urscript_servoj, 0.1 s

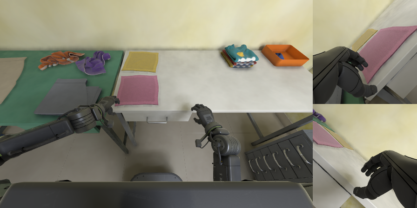R joints -26 -1 7 137 -151 42 154, 417 -188 834, 57 13 -81, 79 17 59, 35, tips 13 16 105, 18 63 105, 3 63 105, -11 64 102, -23 66 92. L joints 27 69 -55 136 9 -55 67, 448 203 847, 30 -7 -95, -93 20 -31, 43, tips 12 -11 104, 18 -67 105, 3 -67 105, -11 -67 102, -23 -69 92. Torso joints 671. Base. Head 0 54. Camera 124 1 1331, 58 0 -81, 0 -100 0
servoj([-0.4531, -0.0236, 0.1287, 2.3937, -2.6321, 0.7410, 2.6847]) # right
rq_move(145) # right
set_thumb([0.013, 0.016, 0.105]) # right
set_index([0.018, 0.063, 0.105]) # right
set_middle([0.003, 0.063, 0.105]) # right
set_ring([-0.011, 0.064, 0.102]) # right
set_little([-0.023, 0.066, 0.092]) # right
servoj([0.4708, 1.1983, -0.9629, 2.3685, 0.1583, -0.9633, 1.1667]) # left
rq_move(118) # left
set_thumb([0.012, -0.011, 0.104]) # left
set_index([0.018, -0.067, 0.105]) # left
set_middle([0.003, -0.067, 0.105]) # left
set_ring([-0.011, -0.067, 0.102]) # left
set_little([-0.023, -0.069, 0.092]) # left
set_torso([0.671])
set_base([0.000, 0.000, 0.0000])
set_head([-0.0016, 0.9483])

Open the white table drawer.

servoj([-0.4512, -0.0096, 0.1023, 2.3814, -2.6014, 0.6920, 2.6582]) # right
set_thumb([0.013, 0.015, 0.105]) # right
set_index([0.018, 0.062, 0.105]) # right
servoj([0.4698, 1.1974, -0.9634, 2.3674, 0.1571, -0.9627, 1.1671]) # left
set_thumb([0.013, -0.012, 0.104]) # left
set_base([0.000, 0.000, 0.0001])
